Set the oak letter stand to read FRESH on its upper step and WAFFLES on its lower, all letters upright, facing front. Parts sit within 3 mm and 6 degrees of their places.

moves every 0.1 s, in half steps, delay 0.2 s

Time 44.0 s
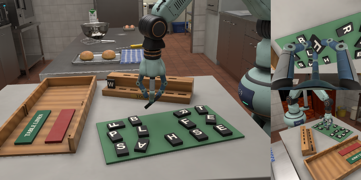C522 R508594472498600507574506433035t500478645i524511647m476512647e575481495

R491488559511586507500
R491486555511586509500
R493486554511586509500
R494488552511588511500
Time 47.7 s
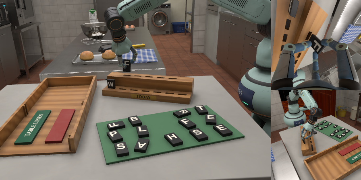C522 R484585549512585551532448579034t500478645i524511647m476512647e557500517

R501506504
R502506502498500500500
R504504502
R504504500502500498500
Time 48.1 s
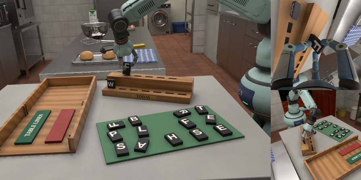C522 R484588549507588548535453581034t500478645i524511647m476512647e559497518

R504506499509500493500
R497510492516502488500
R490510487520502482500
R490512487514500484500
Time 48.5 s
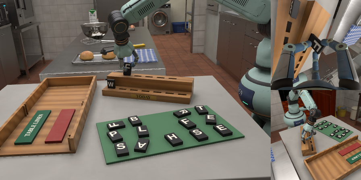C522 R485589549509586550534450580034t500478645i524511647m476511647e558499517

R491512489505500491500
R495510495499500496500
R496510498496500500500
hold
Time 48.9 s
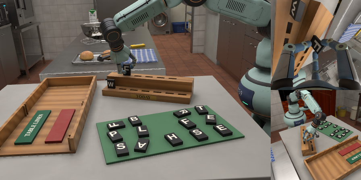C522 R483591547518580557529440575034t500478645i524511647m476511647e553511514

hold
R500500498
hold
hold
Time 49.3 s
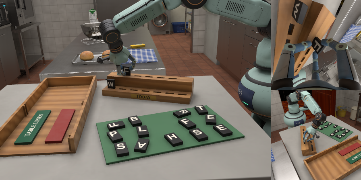C522 R483592547518581556529441576034t500478645i524511647m476511647e553511514

Rm506499498
Rt500498500i496500498m504500498
Rt500494501i500503500m500503500
Rt500491501i503505500m497504500
Ri503505500m497504500
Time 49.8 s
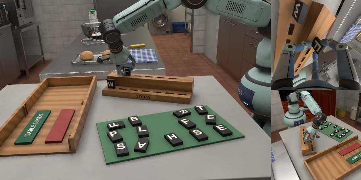C522 R483592546518581556529441576037t500475646i525512647m475512646e553511514

Ri503504500m497503500
Ri501501500m499501500
hold
hold
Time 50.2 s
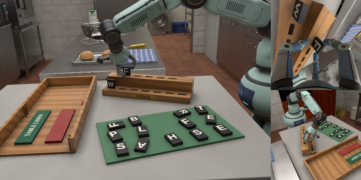C522 R483592546518581556529441576048t500469646i528517647m472516647e553511514

hold
hold
R500494500
R500488500
R500480500
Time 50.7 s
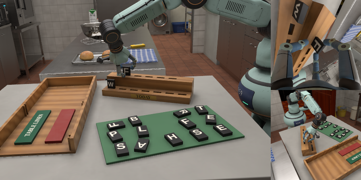C522 R483592546518581556529441576048t500468646i527516647m472516647e553511514

R504472500498500502500
R521460495493506509500
R546454486485512520500
R579458478474522533500
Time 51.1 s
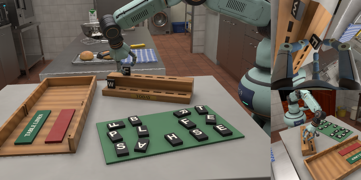C522 R483587546517582555530443576048t500468646i527516647m472516647e554508514

R604470471463532542500
R617482468452538544500
R617492468446542544500
R619496471443544539500
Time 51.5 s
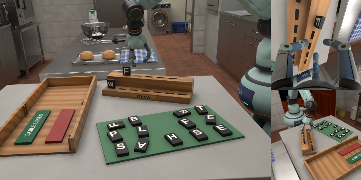C522 R501580540502594534555471578048t500468646i527516647m473516647e571481517

R616498472443540533500
R602500476452534526500
R585500480461526519500
R563502484472518511500
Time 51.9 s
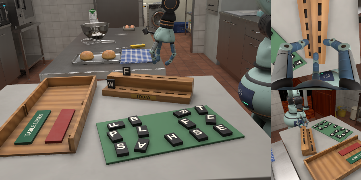C522 R526580533479598498578518559048t500468646i527516647m473516647e598460523

R544502489483510506500
R523502493492504501500
hold
hold
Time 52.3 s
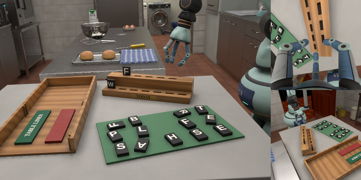C522 R538580530469594485582534545048t500468646i527516647m473516647e610455524

R500500500500500500500
hold
hold
hold
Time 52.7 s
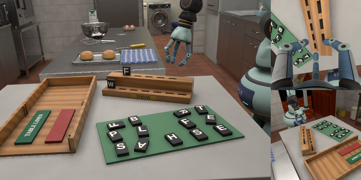C522 R538580529470594484583534545048t500468646i527516647m473516647e611455524

B500503500
B500507500
B500513500
B500518500
B500523500
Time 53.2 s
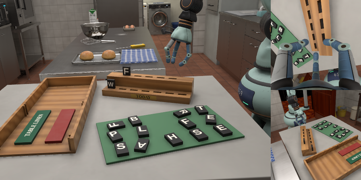C522 R538580528470594484583534545048t500468646i527516647m473516647e611455522

B500527500
R500500500 B500530500
B500532500
B500535501
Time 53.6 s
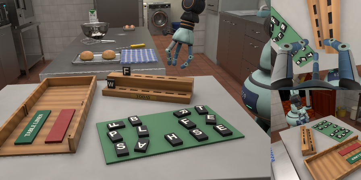C522 R539580519470594484583534545048t500468646i527516647m473516647e611455513

B499536501
B499536500
B500536500
B500535500
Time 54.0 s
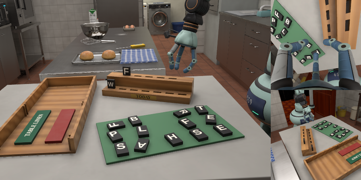C522 R539580501470594484583534545048t500468646i527516647m473516647e612455494

B500533500
B500530500
B500527500
B500522500
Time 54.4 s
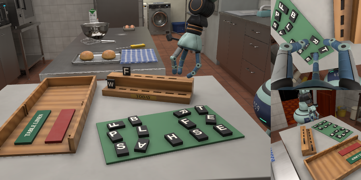C522 R540580487470594484583534545048t500468646i527516647m473516647e613455480

B500517500
B500512501
B500507500
hold
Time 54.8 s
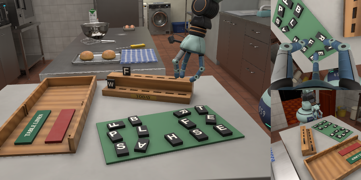C522 R540580478470594484583534545048t500468646i527516647m473516647e613455472

hold
hold
hold
hold
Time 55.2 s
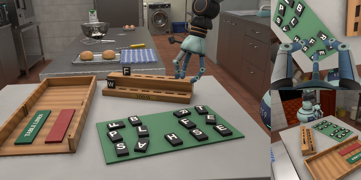C522 R540580477470594484583534545048t500468646i527516647m473516647e613455471

R500520500
R500544500
R498566498
R498580498
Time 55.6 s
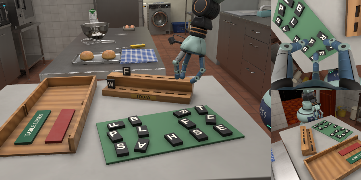C522 R541583477470594484583534545048t500468646i527516647m473516647e609456472

R500580500
R500570500
R500554500
R500540500
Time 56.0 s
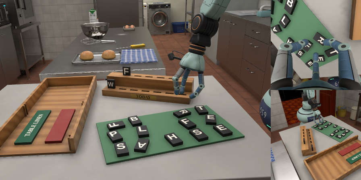C522 R540597476470594484583534545048t500468646i527516647m473516647e598462475

R500522500
R500510500
hold
hold
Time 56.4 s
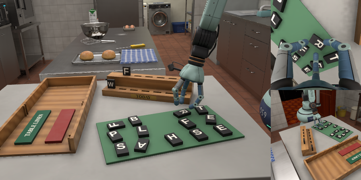C522 R540607477470594484583534545048t500468646i527516647m473516647e589467477

hold
R502510498498502500500
R506522499
R504530499
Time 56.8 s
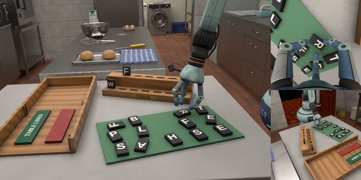C522 R540607476470594484583534545048t500468646i527516647m473516647e589468477

R502528500
R500522500
R500514500
hold
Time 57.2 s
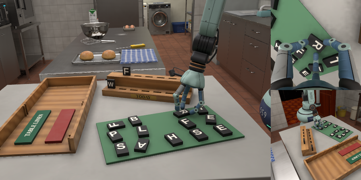C522 R541613476470594483583534544048t500468646i527516647m473516647e584472478

hold
hold
R498502500t500505500i496499500m504499500
R498500500
Rt500501500i500501500m500501500
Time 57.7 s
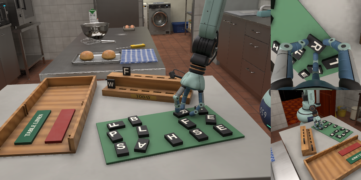C522 R541614476470594484583534544046t500469646i527515646m473515646e584472478

Rt500499500i499500500m501500500
Rt500499500
R500498500t500501500m502499500
R500496500
R500492500
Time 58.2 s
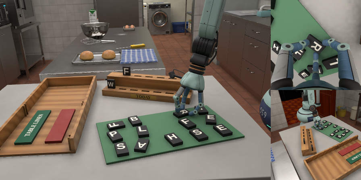C522 R541614476470594484583534544042t500471647i525514646m475514646e584472478

R500482500
R498470500
R500464500
R502460500
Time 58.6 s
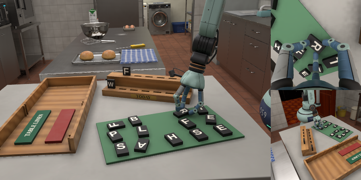C522 R541611476470594484583534544041t500472646i525514646m475514646e587469477

R509456505502500496500
R519454508505500493500
R529464514508500487500
R534476516508500481500
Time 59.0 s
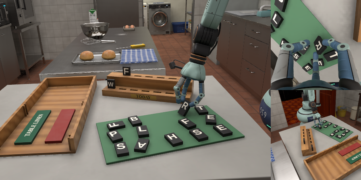C522 R542602477471595485583533545041t500472646i525514646m475514646e596463475

R536482521511500475500
R545486526516500472500
R553490529516500470500
R538496521511500479500
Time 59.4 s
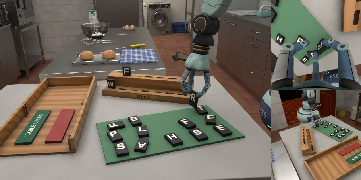C522 R549596480483598490586520546041t500472646i525514646m475514646e601460474

hold
hold
hold
hold
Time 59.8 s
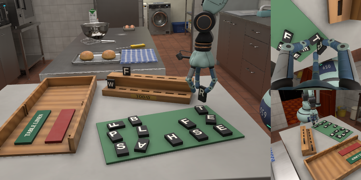C522 R557595485496600498588504547041t500472646i525514646m475514646e603459473

hold
hold
hold
R488482513500496500500t500503499i494497499m505498499
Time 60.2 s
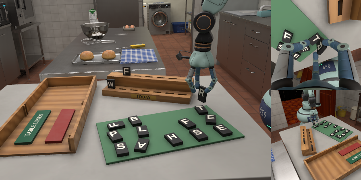C522 R557595485497600498588504547041t500472646i525514646m475514646e603459473

R470464529500492500500i494497498m505497498
R449462550502484500500t500504499i494497498m506497498
R431468570502476498500
R417472580502472498500
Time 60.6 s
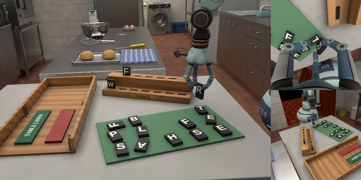C522 R552590489497600498586504551037t500475646i524512646m476512646e604459475

R413476586502470498500
R410478588502466498500
R410480588502464500500
R410478590502462500500
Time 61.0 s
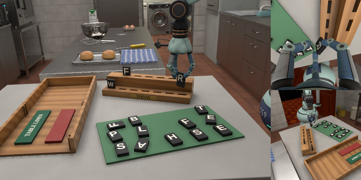C522 R537585504498600499575502566036t500477645i524512646m476512646e597463480

R412478588502464500500
R410480590502466500500
R412482588502468500500
R424488577502474500500
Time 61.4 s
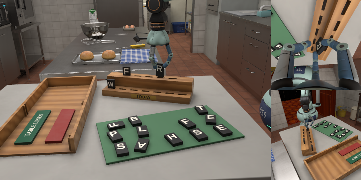C522 R515579526500600499551501586036t500477645i524512646m476512646e581478492

R435494564502480500500
R452506546500488500500
R468514532500492502500
R484514516502496502500
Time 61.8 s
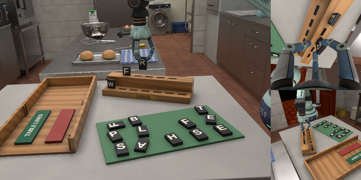C522 R501577540501600499536500593036t500477645i524512646m476512646e573490500

R495510505
hold
R500502500
hold
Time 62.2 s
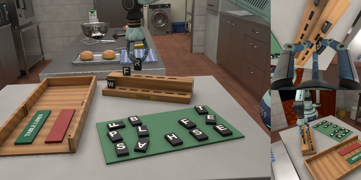C522 R497580544501600500533500594036t500477645i524512646m476512646e570497503

hold
hold
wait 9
R502512496489498511500
R507522495481498522500
